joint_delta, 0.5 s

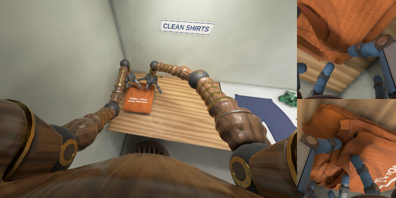R joints 6 67 -101 49 91 -64 -111, 755 58 893, -10 16 -98, -89 42 16, 36, tips 0 -28 179, 146 0 157, 0 28 178, -144 0 160. L joints 9 31 -12 70 8 -100 -15, 762 254 901, 0 -4 -100, -96 30 -1, 51, tips 0 16 167, 115 0 177, 0 -54 179, -116 0 177. Torso joints 543. Base. Head 5 60. Camera 106 7 1770, 49 4 -87, 9 -100 0

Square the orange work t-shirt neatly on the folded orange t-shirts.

R499499500499499501500492t500505500i500500500m500496500r497500497 L500500500500500500500501t500501500i501500499m500499500r500500501 B500500500
